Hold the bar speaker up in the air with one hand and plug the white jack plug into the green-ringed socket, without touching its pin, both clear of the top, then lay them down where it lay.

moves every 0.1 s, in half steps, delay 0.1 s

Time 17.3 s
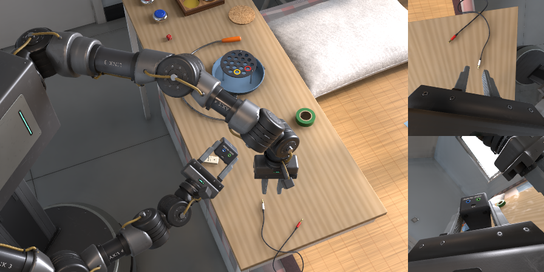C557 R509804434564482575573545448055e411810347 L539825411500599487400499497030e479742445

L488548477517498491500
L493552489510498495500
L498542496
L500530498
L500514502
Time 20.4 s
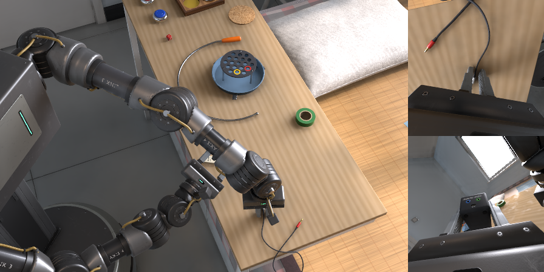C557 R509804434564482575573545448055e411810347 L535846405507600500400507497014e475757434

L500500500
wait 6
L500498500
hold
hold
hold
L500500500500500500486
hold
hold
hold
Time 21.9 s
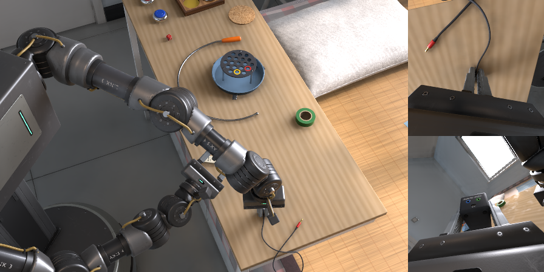C557 R509804434564482575573545448055e411810347 L535846405507600500400507497004e475757433

L498498498
hold
hold
hold
L500494500
L500486500
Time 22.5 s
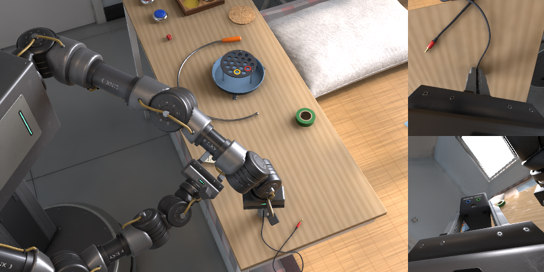C557 R509804434564482575573545448055e411810347 L535846405507600500400507497003e475757434

L500474498498500502500
L500462498496500502500
L500454494490502507500
L497452490483506511500
L499452484477508514500
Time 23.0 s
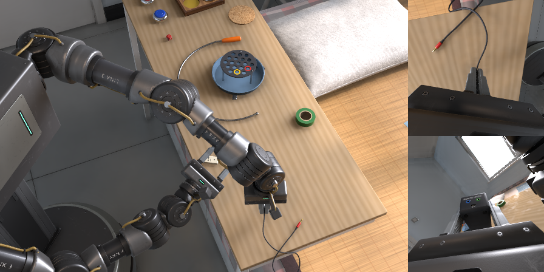C557 R509804434564482575573545448055e411810347 L535838404504600495400503498003e476752436

L496454480471508516500
L498454478469508518500
L498452478469510518500
L498452478469510518500
L496452478469508518500
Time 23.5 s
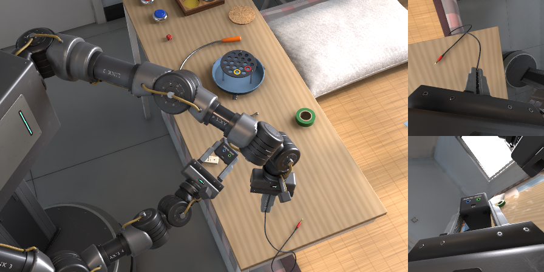C557 R509805434564482575573545448055e411810347 L534826399489596473401490506003e478748440

L491452485469508518500
L488448495471508516500
L477442510473508516500e512474545
L464440525475508514500e513456569
L451434538479506512500e514442597
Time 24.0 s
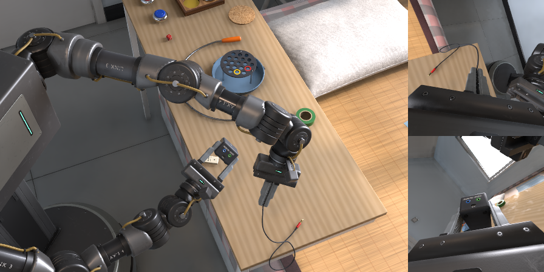C557 R509804434564482575573545448055e411810347 L531811398470581449405476519003e480746447

L442430551481506512500
L438428557483508511500
L436430557483508511500
L436430555483506511500
L440434553483506511500
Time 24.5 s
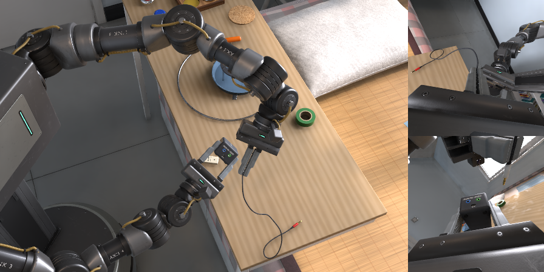C557 R509804434564482575573545448055e411810347 L516793411460568438408472528003e482734477

L445450544487506511500
L450468534489504509500
L461494517492504507500
L472510506
L482516499
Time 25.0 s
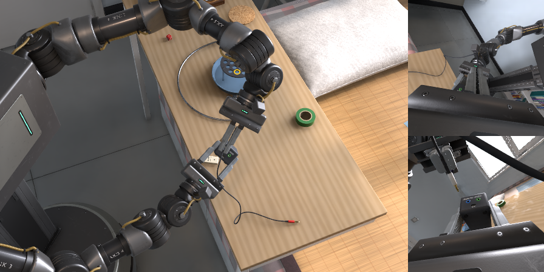C557 R509804434564482575573545448055e411810347 L504785420453558433412469535003e478734499

L490514497
hold
hold
hold
hold
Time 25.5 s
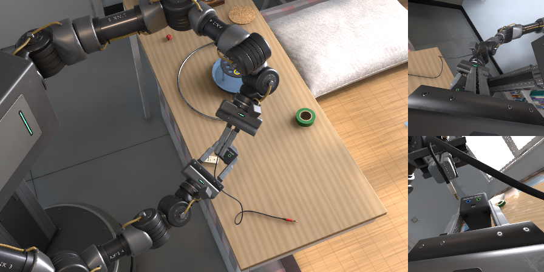C557 R509804434564482575573545448055e411810347 L502787420453557433412468535003e478737501

hold
hold
hold
hold
hold
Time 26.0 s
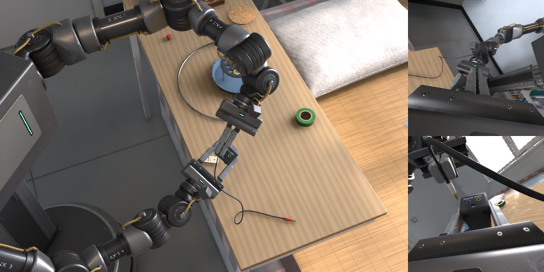C557 R509804434564482575573545448055e411810347 L502787420453558433412468535003e478737501

hold
hold
hold
hold
hold
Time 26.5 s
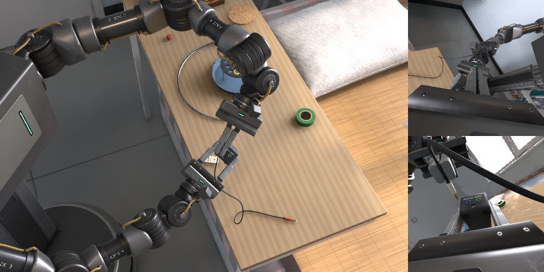C557 R509804434564482575573545448055e411810347 L502787420453558433412468535003e478737501

hold
hold
hold
hold
hold
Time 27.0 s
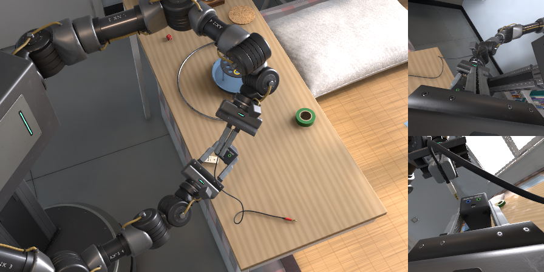C557 R509804434564482575573545448055e411810347 L502787420453558433412468535003e478737501

hold
hold
hold
hold
hold
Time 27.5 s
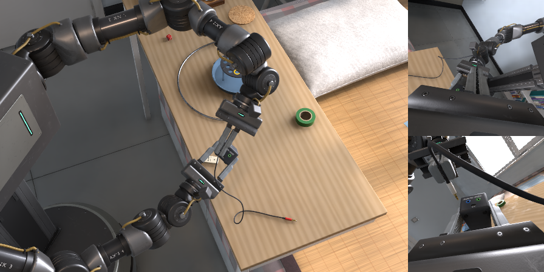C557 R509804434564482575573545448055e411810347 L502787420453558433412468535003e478737501

hold
hold
hold
hold
hold
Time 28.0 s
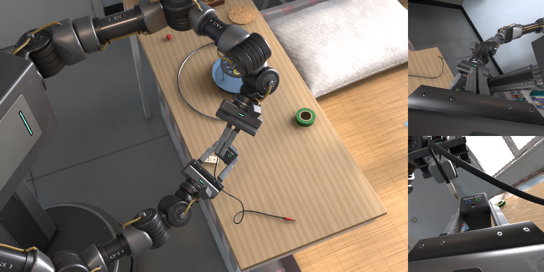C557 R509804434564482575573545448055e411810347 L502787420453558433412468535003e478737501

hold
L504502498498500500500
L510504495
L518508495498498500500
L525510492498498500500
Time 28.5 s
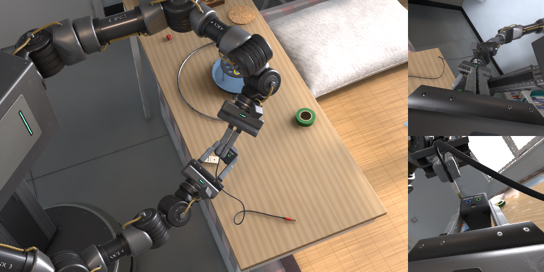C557 R509804434564482575573545448055e411810347 L504788419453557433412469536003e478737500

L527514492498498500500
L524512494496500498500
L514512499
L506510504
L502506506500498500500
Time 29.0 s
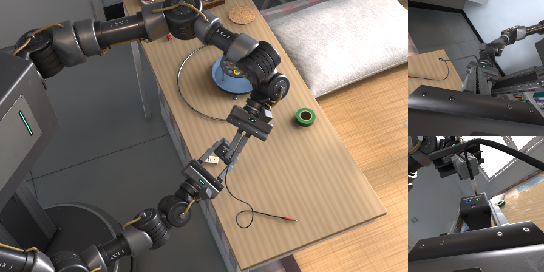C557 R509805434564482575573545448055e411810347 L509791418453555431412470536003e480738494

L500504504
hold
hold
hold
hold
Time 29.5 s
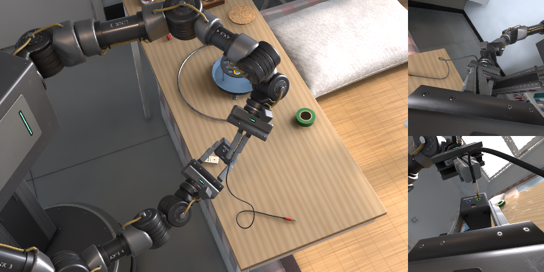C557 R509805434564482575573545448055e411810347 L510792419454555431411470535003e480738494

hold
hold
hold
L498498502502502502500
L498500502
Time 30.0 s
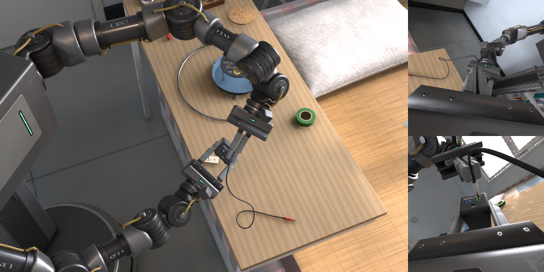C557 R509804434564482575573545448055e411810347 L510792419454555431411469535003e480738494

L498502504
L498506506
L499508508
L499508508
L498508506
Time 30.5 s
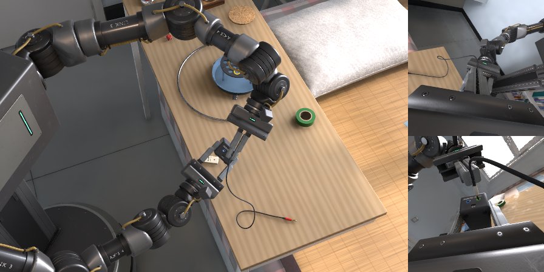C557 R509805434564482575573545448055e411810347 L510793420453555431412469536003e480738494

L499510508
L499512508
L499512510
L499512510
L499514512
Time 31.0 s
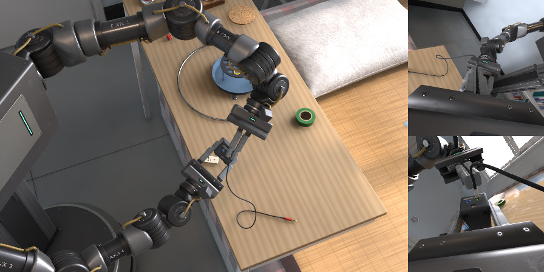C557 R509805434563483575573545449055e411810347 L509795421453555431412469536003e480739495

L499514512
L499516512
L499518514
L499518514
L499514512
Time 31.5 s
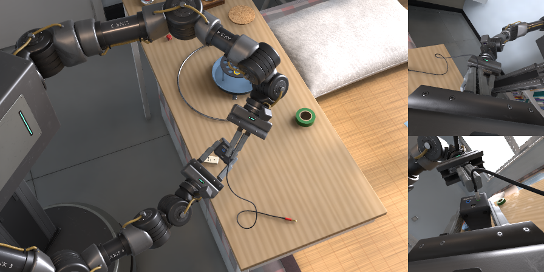C557 R508806435563484576573545449055e411810347 L509797423452554431412469536003e480740496

hold
hold
hold
L500508506
L500504502
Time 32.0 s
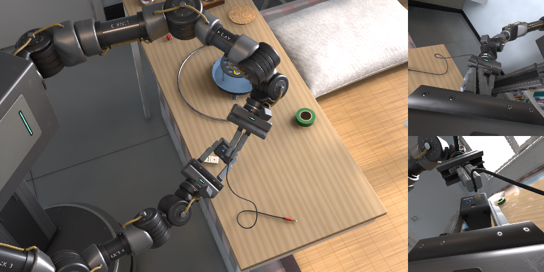C557 R508806435563484576573545449055e411810347 L509797423452554430412469536003e479741496

L500498498
L500494494
L500492494
L500494494
L500496496
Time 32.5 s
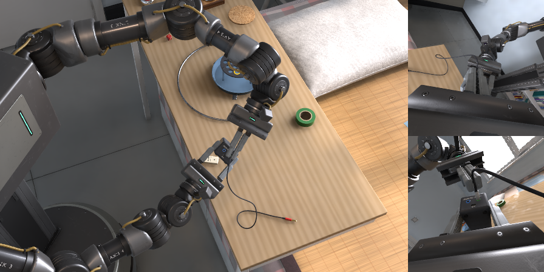C557 R509805434564482575573545449055e411810347 L510795422453555431412469536003e480739495

hold
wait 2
L498498498500500500510
L498498498500500500508
hold
L500498500
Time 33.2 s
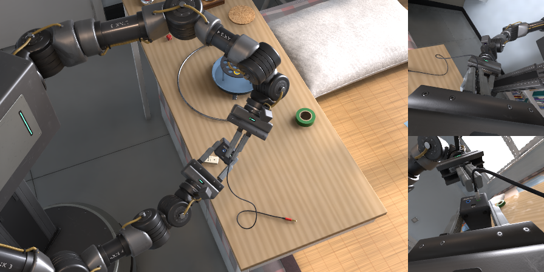C557 R509804434564482575573545448055e411810347 L510795421453556432412468535005e480739494

L500500500500500500509
L500498500
L500496502500500500521
L507490510
L512486519500500500511
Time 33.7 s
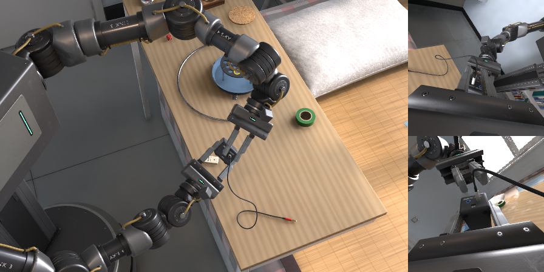C557 R509805434564482575573545448055e411810347 L510794421453556432412468535031e480738494

L514482527496500502500
L515482533492500505512
L511488535487498511500
L503496536481498518512
L499504538476498522500e504538504
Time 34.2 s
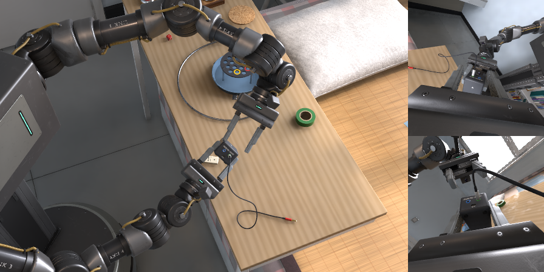C557 R509804434564482575573545448055e411810347 L513790429451550429413467537054e480736494

L499506538474498522511
L499510536474498522500
L499518536474498522500
L499538534473498520503e499576510
L499556532475498520500e493592509
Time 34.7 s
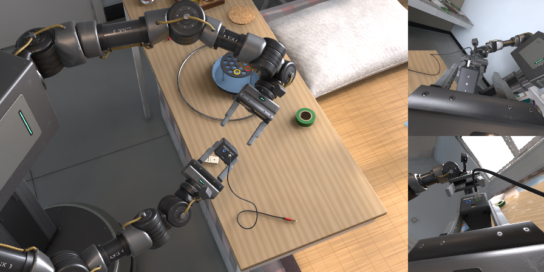C557 R509805434564482575573545448055e411810347 L514793439445522419420459544077e480748496

L500570532477498520500e488608499
L500574528481498518500e486612481
L500560520485498513500e484592479
L497538512490498507500e485568493
L498518506e490536501
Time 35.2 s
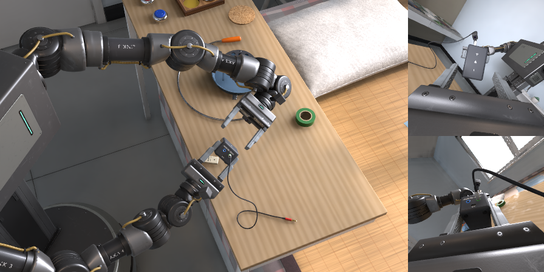C557 R509805434564482575573545448055e411810347 L514809447444498417426455551080e477774494

R498498500 L498504502e496514504
hold
L500500498500500502500
hold
hold
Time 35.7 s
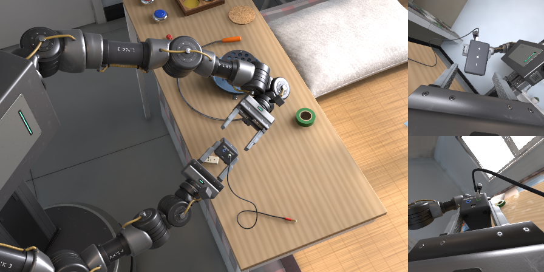C557 R509805434564482575573545448055e411810347 L514812448445496417427456551080e476778494

L495498492
L489498485
L480500473498500498500
L475500466
L473498462
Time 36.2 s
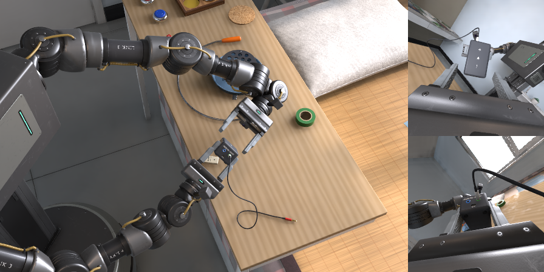C557 R509805434564482575573545448055e411810347 L511812444444495417427456552080e475777497

L475496466
L482496473
L491498485
L495500492
hold
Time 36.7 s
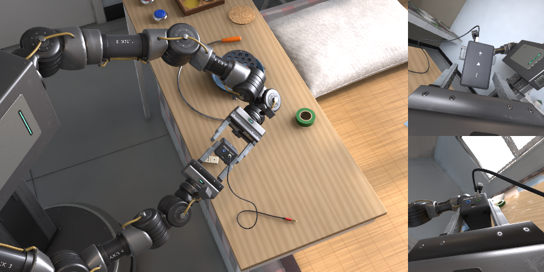C557 R509805434564482575573545448055e411810347 L506812437444495417427456552080e474775503

hold
L500498500500498500460
L500498500500500500460
L498500500500500500460
L498500498500500500460
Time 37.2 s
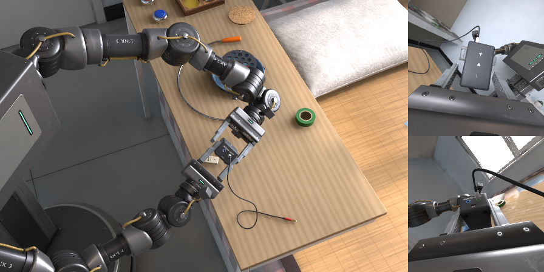C557 R509805434564482575573545448055e411810347 L506812436445495417427456552071e474775503

L500500500500500500460
L500498500500500500490
L498500500500500500490
L498500500500500500490
hold
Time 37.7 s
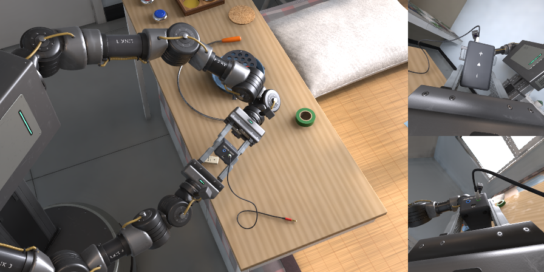C557 R509805434564482575573545449055e411810347 L506812436445495417426456552055e474775503

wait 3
R500498500500500500510
R500498500500500500505
hold
hold
R498500498500500500513
hold
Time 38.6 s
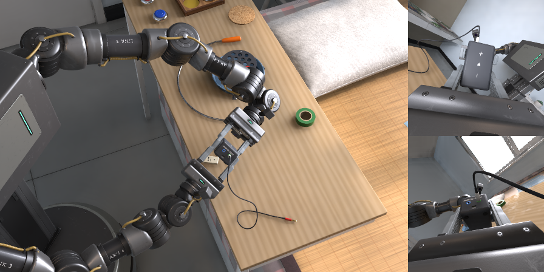C557 R509804434564482575573545449060e411810347 L506812436445495417427456551055e474775503

hold
hold
R496502496500500500506
R489502489
R478506474
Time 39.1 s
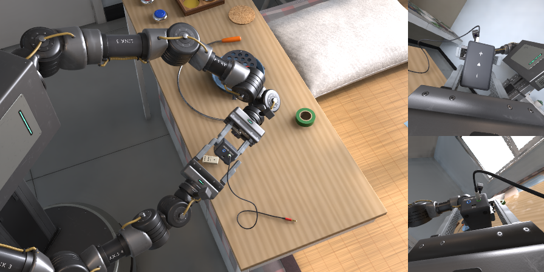C557 R508805433564482575573545449079e411810346 L506812436445495417427456552055e474775503

R465508459
R462510453
R469508464
R480504479 L500498500
hold
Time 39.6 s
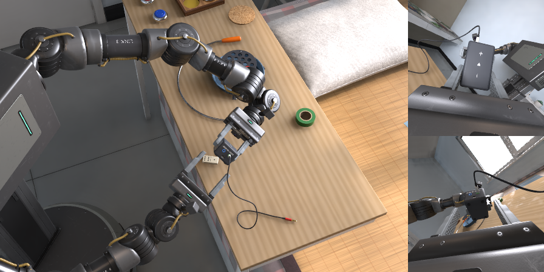C557 R500807424564482575573545448079e404815336 L506812436445495417427456551055e474775503

hold
hold
hold
L504500498502496500500
L510502495506492500500
L520506494512486501500
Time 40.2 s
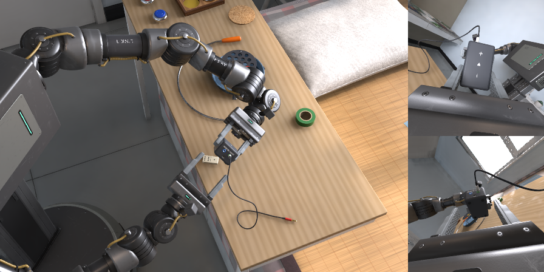C557 R500807423564482575573545449079e403816334 L506812436446496416426456551055e474775503

L529508492516480501500
L537510489520474498500
L541512489522472498500
L543512491522470498500
L545514490524470498500
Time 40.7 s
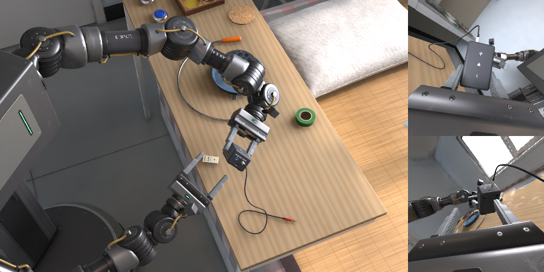C557 R500807423564482575573545449079e403816334 L515815434462509408418450528055e472773508

L545514490524470500500
L545512490524470500500e491498515
L543512491524468498500
L544514493524470498500
L544514495522470498500
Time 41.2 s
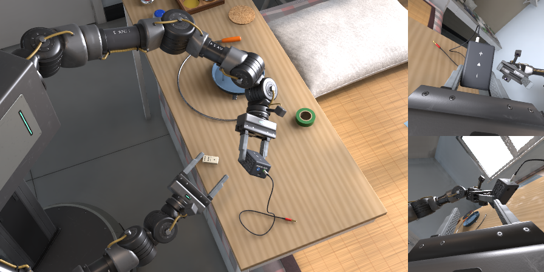C557 R500807424564482575573545449079e403816334 L527819431489531405415448493055e470772513

L544512493524470498500
R500500498 L544512495524470500500
L544510495524470500500
L542512495524470498500
L542512495524470498500
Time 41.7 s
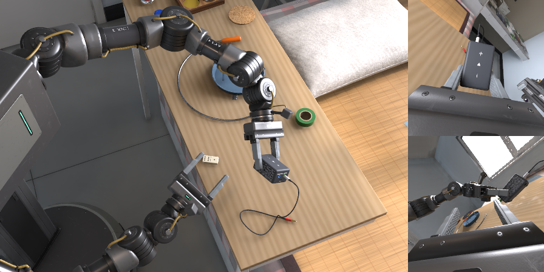C557 R500807423564482575573545449079e403816334 L539823429514551415421454460055e471770514

L542512497522470498500
L542512497522470498500
L542512497524470498500
L542510497524470500500
L540510497524470500500
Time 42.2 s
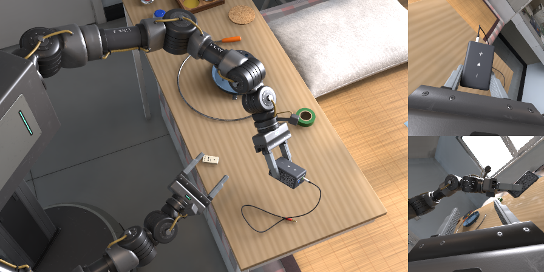C557 R500807423564482575573545448079e403816334 L549826428534565432434465433055e474768508

L540510497524470498500
L540512499524470498500
L540510499524472498500
L540510499524472498500
L538512499524472498500
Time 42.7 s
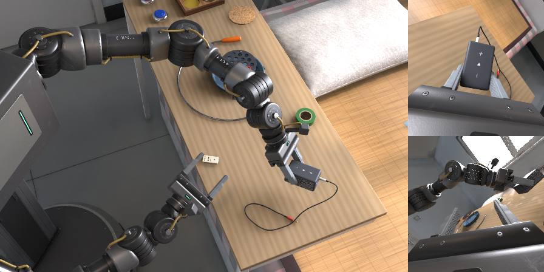C557 R500807423564482575573545448079e403816334 L561830428550578462457484411055e479765493

L528518498520476500500
L522526498516480499500
L514534501510488499500
L506540502504494500500
L502534500
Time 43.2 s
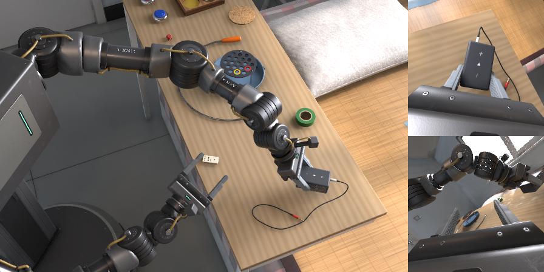C557 R500807423564482575573545449079e403816334 L568836427556582486476500403055e482766475

L498526500
L500514500
L500506498
hold
hold
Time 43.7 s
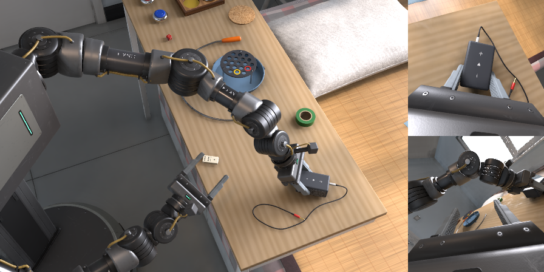C557 R500807423564482575573545449079e403816334 L569842428556582486477500403055e481769472

L498498500
hold
hold
hold
hold
